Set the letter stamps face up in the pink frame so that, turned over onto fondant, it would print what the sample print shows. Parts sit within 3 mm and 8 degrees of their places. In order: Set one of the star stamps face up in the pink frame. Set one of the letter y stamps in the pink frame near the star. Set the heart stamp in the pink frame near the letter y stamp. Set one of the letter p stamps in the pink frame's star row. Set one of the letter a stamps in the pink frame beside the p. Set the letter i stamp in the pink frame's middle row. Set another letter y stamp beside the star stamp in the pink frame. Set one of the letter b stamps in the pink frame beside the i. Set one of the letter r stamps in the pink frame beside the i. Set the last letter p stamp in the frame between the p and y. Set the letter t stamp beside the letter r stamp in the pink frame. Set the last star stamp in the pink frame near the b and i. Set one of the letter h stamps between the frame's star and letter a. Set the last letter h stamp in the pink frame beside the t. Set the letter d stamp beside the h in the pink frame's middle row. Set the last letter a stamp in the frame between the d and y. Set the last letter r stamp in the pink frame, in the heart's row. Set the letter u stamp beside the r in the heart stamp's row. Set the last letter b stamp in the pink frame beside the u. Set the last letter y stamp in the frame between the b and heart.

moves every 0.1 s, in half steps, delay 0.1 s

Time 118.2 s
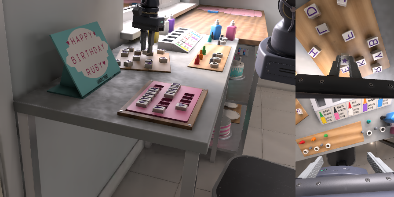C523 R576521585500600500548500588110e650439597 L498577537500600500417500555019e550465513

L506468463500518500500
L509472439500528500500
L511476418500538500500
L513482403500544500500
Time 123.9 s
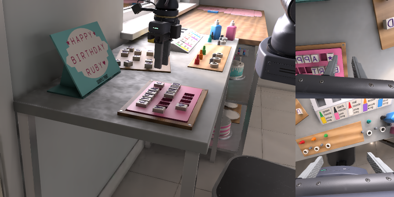C523 R576520584500600500548500588110e650439597 L509570474500600500553500585035e559452466

L513496606500544500500
L511498607500544500500
L513500606500544500500
L513500606502544499500
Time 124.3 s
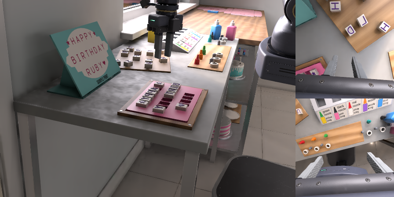C523 R576520585500600500548500588110e650439597 L511570497500600499577501564035e557452473

L513502602502542499500
L511508598500540500500
L511516589500536500500
L508524571501528502500
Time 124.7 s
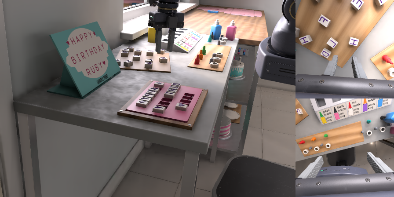C523 R576521585500600500548500588110e650439597 L513572517500600499592500539035e552455482

L506530546501518502500
L503524523500510500500
L503512510
hold
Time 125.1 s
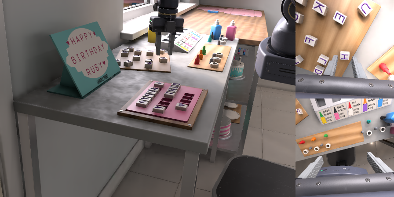C523 R576521585500600500548500588110e650439597 L513577524500600499595500530035e549459487

hold
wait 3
L501498497
hold
hold
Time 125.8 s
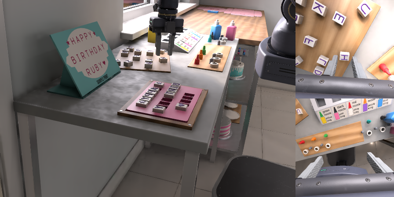C523 R576520585500600500548500588110e650439597 L513577524500600500595500530035e549459487

hold
L500510500
L501520502
L503520501
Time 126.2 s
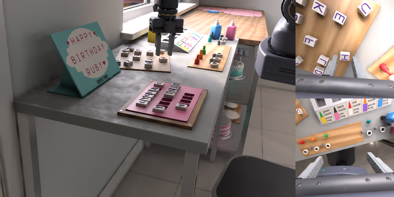C523 R576520585500600500548500588110e650439597 L513578524500600499595500530035e548460488

L502514499
L502508499
L500504500
hold
